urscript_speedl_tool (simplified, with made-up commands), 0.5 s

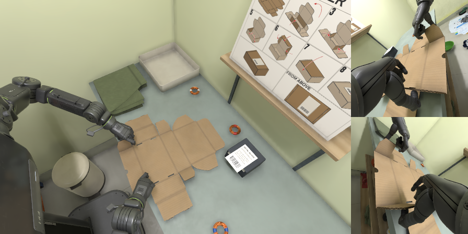R -141 804 186, 5 98 20, 25 -21 95, 28, tips 14 11 90, 13 67 92, 5 37 62, -8 34 55, -18 33 51. L -231 793 378, 18 98 -9, -89 20 41, 29, tips 14 -11 91, 13 -67 91, 5 -37 62, -8 -34 56, -18 -33 50. Base. Camera 1650, -2 84 55, 100 2 0

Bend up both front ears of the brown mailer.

right: speedl(in_tool([0.000, 0.000, 0.000, 0.00, 0.00, 0.00]), a=5)
right: rq_move(167)
right: set_thumb([0.000, 0.000, 0.000])
right: set_index([0.000, 0.000, 0.000])
right: set_middle([0.000, 0.000, 0.000])
right: set_ring([0.000, 0.000, 0.000])
right: set_little([0.000, 0.000, 0.000])
left: speedl(in_tool([0.001, 0.001, 0.000, 0.00, 0.00, 0.00]), a=5)
left: rq_move(166)
left: set_thumb([-0.003, 0.000, 0.000])
left: set_index([0.000, 0.000, 0.000])
left: set_middle([0.000, 0.000, 0.000])
left: set_ring([0.000, 0.000, 0.000])
left: set_little([0.000, 0.000, 0.000])
set_base([0.000, 0.000, 0.000])
